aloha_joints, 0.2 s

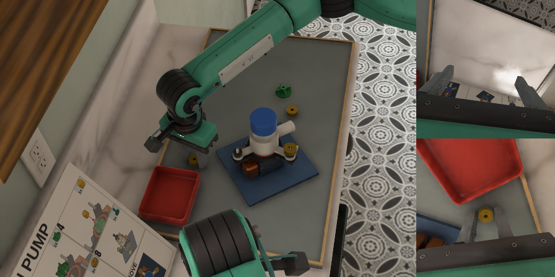R joints 85 33 -96 75 -92 81 -22, 701 -217 29, 0 0 -100, 91 -42 0, 31. L joints 90 41 -77 103 -87 103 -117, 574 184 210, 0 0 -100, 0 100 0, 110. Torso joints 694. Base. Camera 495 464 980, 15 -60 -78, -99 -11 -10
[1.579, 0.710, -1.344, 1.801, -1.513, 1.795, -2.044, 1.00, 1.487, 0.574, -1.670, 1.317, -1.604, 1.414, -0.388, 0.28, 0.694, 0.000, 0.000, 0.000]

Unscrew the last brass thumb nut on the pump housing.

[1.579, 0.710, -1.344, 1.801, -1.513, 1.795, -2.044, 1.00, 1.487, 0.574, -1.670, 1.316, -1.604, 1.415, -0.388, 0.28, 0.694, 0.000, 0.000, 0.000]
